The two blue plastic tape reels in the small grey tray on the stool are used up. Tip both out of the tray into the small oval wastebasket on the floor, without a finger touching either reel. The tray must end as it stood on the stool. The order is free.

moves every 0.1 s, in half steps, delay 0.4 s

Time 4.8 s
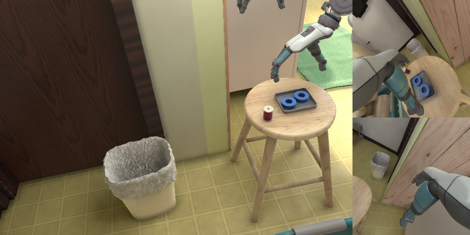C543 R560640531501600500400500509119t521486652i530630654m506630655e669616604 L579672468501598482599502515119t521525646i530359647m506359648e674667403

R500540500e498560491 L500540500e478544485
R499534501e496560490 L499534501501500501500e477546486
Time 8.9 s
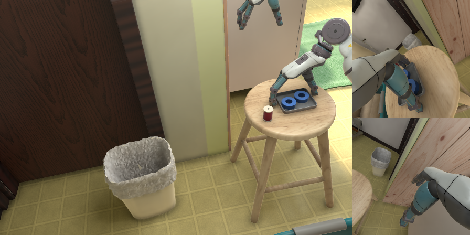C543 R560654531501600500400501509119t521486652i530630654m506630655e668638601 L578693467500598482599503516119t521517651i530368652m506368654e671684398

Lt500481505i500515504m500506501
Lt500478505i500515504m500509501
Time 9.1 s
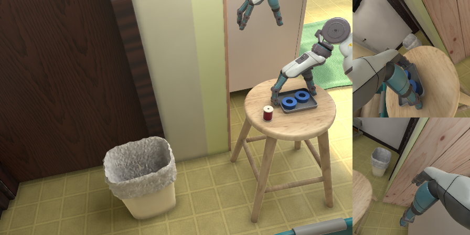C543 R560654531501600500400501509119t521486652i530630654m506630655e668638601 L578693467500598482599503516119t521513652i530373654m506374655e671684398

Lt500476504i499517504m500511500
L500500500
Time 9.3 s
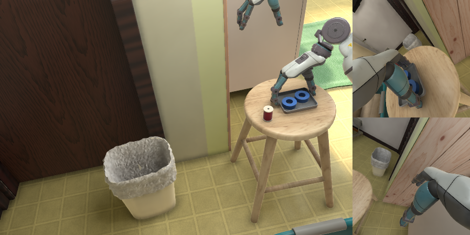C543 R560654531501600500400501509119t521486652i530630654m506630655e668638601 L578693467500598482599503516119t521512652i530370653m506372654e671684398

L500490500
L500476500t500475505i500515504
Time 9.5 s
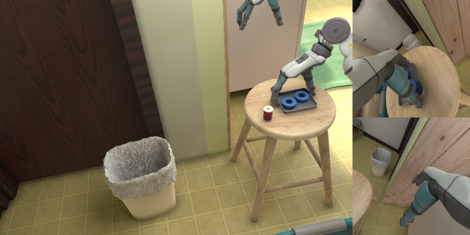C543 R560653531501600500400501509119t521486652i530630654m506630655e668638601 L578693467500598482599503516119t521512652i530372654m506373655e671684398

L496450501e467500508
L487430498e443500511
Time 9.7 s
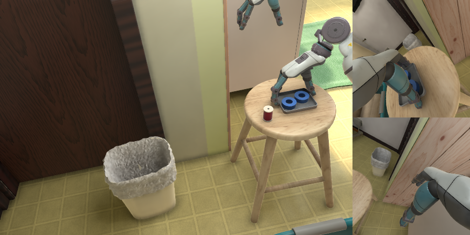C543 R560654531501600500400501509119t521486652i530630654m506630655e668638601 L578693467500598482599503516118t521512653i530372654m506373655e671684398

L463420495e425498525
L438426491500498497500e418494537
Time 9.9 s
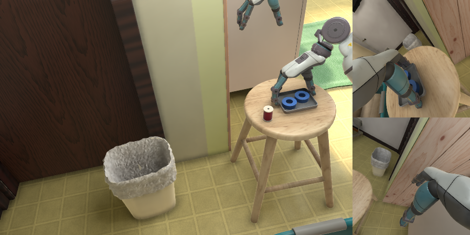C543 R560654531501600500400501509119t521486652i530630654m506630655e668638601 L578692467500598482599503516118t521512652i529373654m506374655e670684399

L414444489500496497500e415490537
L397466485499494499500e418486529
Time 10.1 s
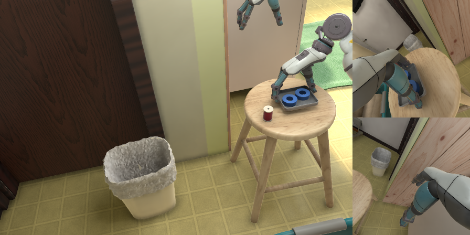C543 R560653531501600500400501509119t521486652i530630654m506630655e668638601 L577686467500598482599503516119t521512652i530373654m506374654e665684399

L392478482500494500500e421484523
L390484481500492500500e413480506
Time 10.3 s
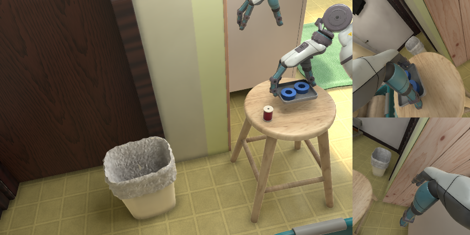C543 R560654531501600500400501509119t521486652i530630654m506630655e668638601 L573677466500598482599503516119t521512652i530373654m506374654e656683403

L390486481500492500500e412478499
L389486479500492500500e418476505
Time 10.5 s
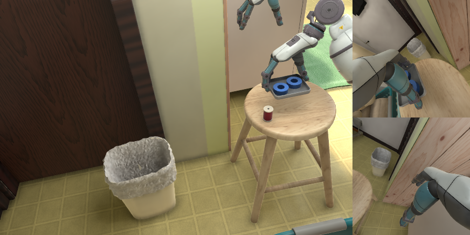C543 R560654531501600500400501509119t521486652i530630654m506630655e668638601 L563672465501598482598502517119t521512652i530373654m506374654e648682406

L390486481501492501500e427474512
L390486481501492501500e430472512
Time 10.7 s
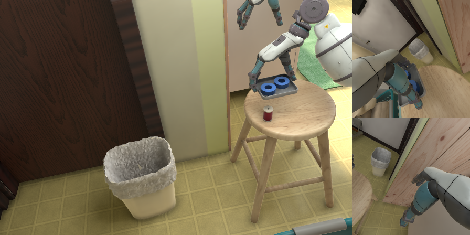C543 R560654531501600500400501509119t521486652i530630654m506630655e668638600 L549670463503598482598501521119t521512652i530373654m506374654e639680408

L390486481501492501500e429468514
L390486481500492500500
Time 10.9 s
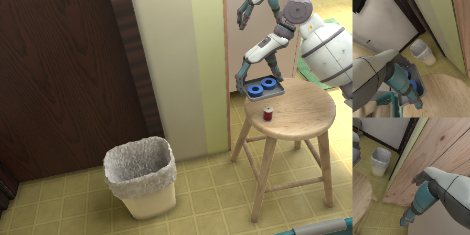C543 R560654531501600500400501509119t521486652i530630654m506630655e668638601 L540669461504598482597501523119t521512652i530373654m506374654e630677408

L390484483499492501500
L389484485500492503500
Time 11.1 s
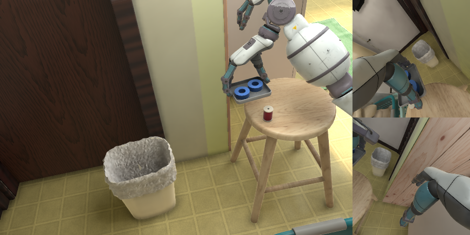C543 R560653531501600500400501509119t521486652i530630654m506630655e668638601 L526667458505598483596500527119t521512652i530373654m506374654e622674410

L389486488500492503500e427452509
L389488490500492503500e414442486
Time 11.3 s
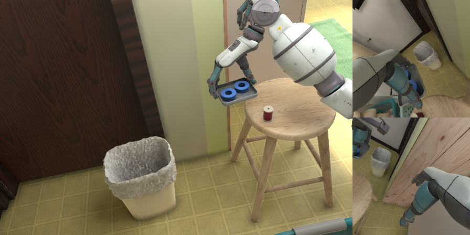C543 R560654531501600500400501509119t521486652i530630654m506630655e668638601 L514666456506598483595499530119t521512652i530373654m506374654e614670412

L390486495503492503500e417440489
L390488495507492505500e432444505
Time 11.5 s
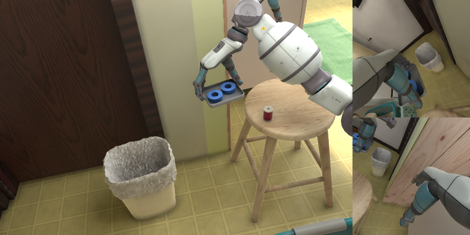C543 R560654531501600500400501509119t521486652i530630654m506630655e668638601 L506664455507598483595499532119t521512652i530373654m506374654e606666414

L392488501518492511500e451454518
L395490504528492515500e458460498
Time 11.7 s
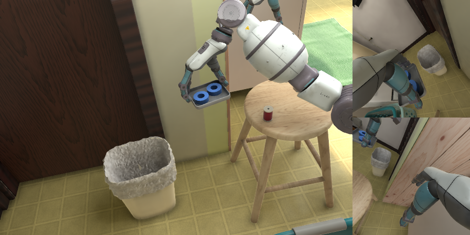C543 R560653531501600500400501509119t521486652i530630654m506630655e668638601 L494663454507598483594499535119t521512652i530373654m506374654e597659414

L399492505533492519500e455458468
L401492507534492520500e452454447
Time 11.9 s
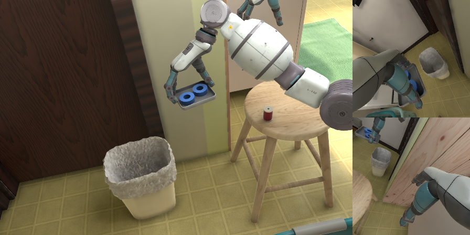C543 R560654531501600500400501509119t521486652i530630654m506630655e668638601 L483662453508599485593499538119t521512652i530373654m506374654e589653414

L402494511534492520500e458458457
L403496515536494519500e469466487
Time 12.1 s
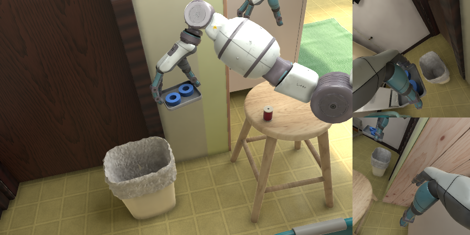C543 R560654531501600500400501509119t521486652i530630654m506630655e668638600 L471660454505600492591499541119t521512652i530373654m506374654e584648415

L404498522537494520500e478472512
L404498528536496522500
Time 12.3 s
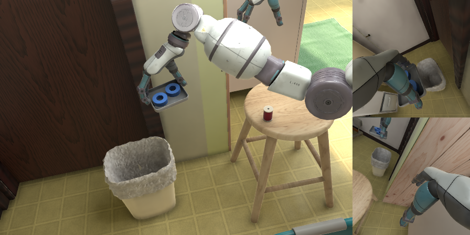C543 R560654531501600500400501509119t521486652i530630654m506630655e668638601 L460659455499600504590499543119t521512652i530373654m506374654e579643410

L405500532534498523500
L408502535534498523500
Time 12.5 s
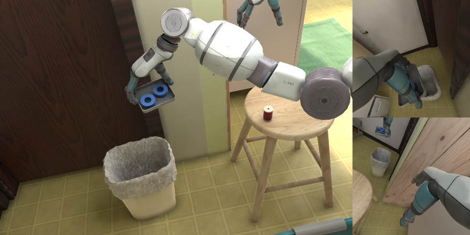C543 R560654531501600500400501509119t521486652i530630654m506630655e668638601 L450659457493599515589499545119t521512652i530373654m506374654e575638409

L418504534529498517500e471450524
L429502535521498514500e462436515
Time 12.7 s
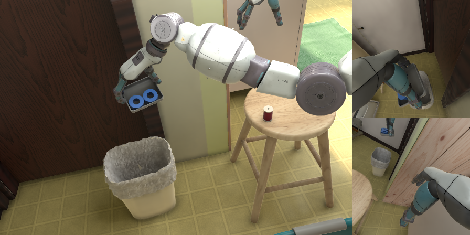C543 R560654531501600500400501509119t521486652i530630654m506630655e668638600 L439658460487595528588499547119t521512652i530373654m506374654e572634411

L448500526512498510500e468440510
L468500515e478458509
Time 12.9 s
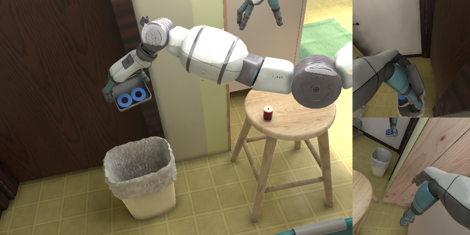C543 R560654531501600500400501509119t521486652i530630654m506630655e668638601 L429658463480590539588499547119t521512652i530373654m506374654e569630415

L487502506e491480505
Li499514503m501509501
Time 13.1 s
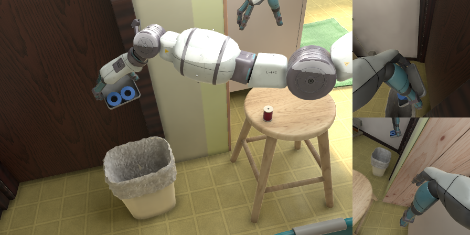C543 R560654531501600500400501509119t521486652i530630654m506630655e668638601 L418658469475584548588499548119t521512652i530373654m506374654e565622417

hold
hold
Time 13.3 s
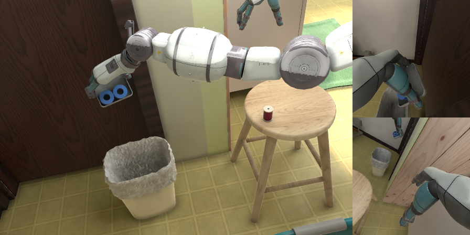C543 R560654531501600500400501509119t521486652i530630654m506630655e668638601 L415657470473582550588499548119t521512652i530373654m506374654e562617418

L501498499504500502500
L502498496510500505500
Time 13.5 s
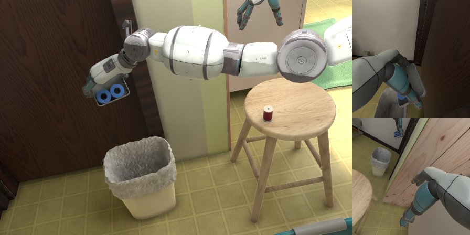C543 R560654531501600500400501509119t521486652i530630654m506630655e668638600 L414658471473582550588500548119t521512652i530373654m506374655e562616418

L505500490517500509500
L508498488522502512500
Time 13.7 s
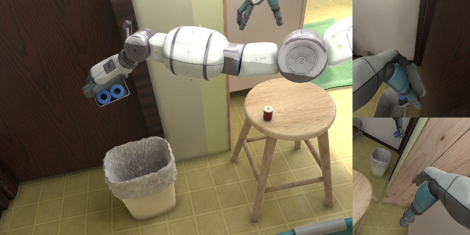C543 R560654531501600500400501509119t521486652i530630654m506630655e668638600 L414658471473582550588500548119t521512652i530373654m506374655e562616418

L511500482529502517500
L511498482533500519500
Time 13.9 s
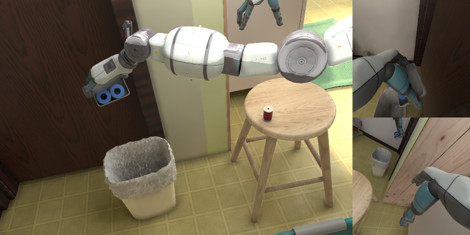C543 R560654531501600500400501509119t521486652i530630654m506630655e668638600 L414657471472581552588500548119t521512652i530373654m506374655e563618417

L511504479536500519500
L511502479537502520500
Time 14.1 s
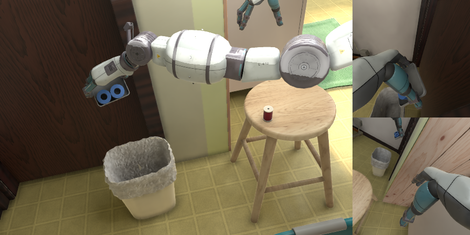C543 R560654531501600500400501509119t521486652i530630654m506630655e668638601 L415657470469576557588500548119t521512652i530373654m506374655e565624414

L512506478539502519500
L512506478537500517500
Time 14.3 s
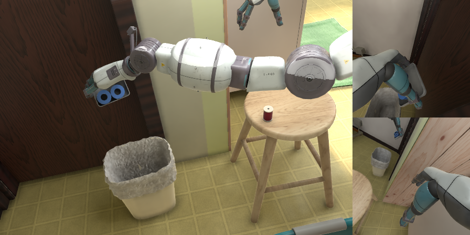C543 R560654531501600500400501509119t521486652i530630654m506630655e668638601 L416656468464565567588500548119t521512652i530373654m506374655e569630410

L511508479536500519500
L512510484533500519500e510512442
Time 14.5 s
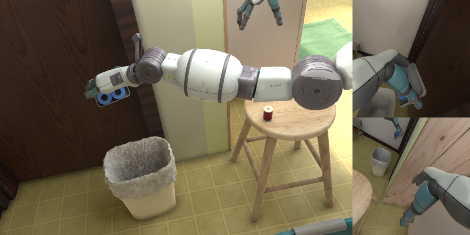C543 R560654531501600500400501509119t521486652i530630654m506630655e668638601 L416656466461556573588500547119t521512652i530373654m506374655e573636407

L509508483526500514500e498496432
L508508488519500509500e490484439
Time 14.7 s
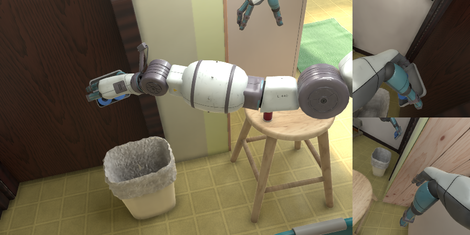C543 R560654531501600500400501509119t521486652i530630654m506630655e668638601 L418656464457540581588500547119t521512652i530373654m506374655e576640404

L506500497514502506500e479468441
L506502497511502506500
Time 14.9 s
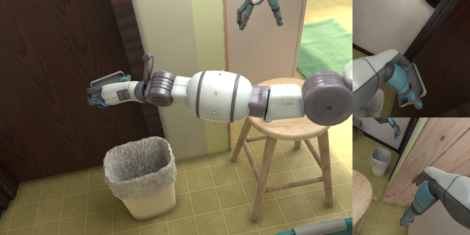C543 R560654531501600500400501509119t521486652i530630654m506630655e668638600 L419656463455530584588500547119t521512652i530373654m506373655e577642399

L505506490511500506500
L505510485511500503500
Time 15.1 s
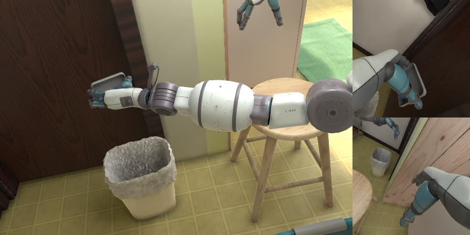C543 R560654531501600500400501509119t521486652i530630654m506630655e668638601 L419657461453521586588500548119t521512652i530373654m506374655e577640393

L508508485517500506500
L508508482526500514500
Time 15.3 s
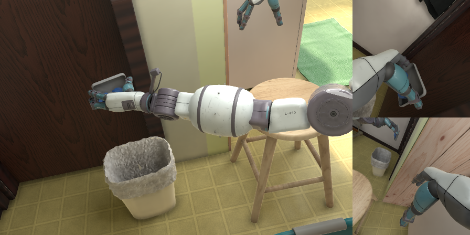C543 R560654531501600500400501509119t521486652i530630654m506630655e668638601 L420656461453516587588501547119t521512652i530373654m506373655e573635387

L511514482532502517500
L509510486530502516500
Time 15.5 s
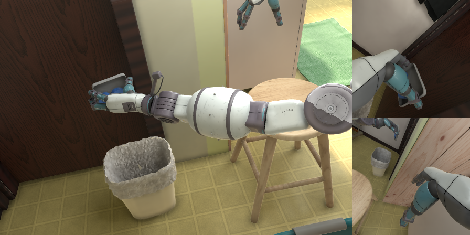C543 R560654531501600500400501509119t521486652i530630654m506630655e668638601 L420657460452511587588501548119t520512652i530373654m506373655e571631382

L506508492524502511500
L504504496515500508500
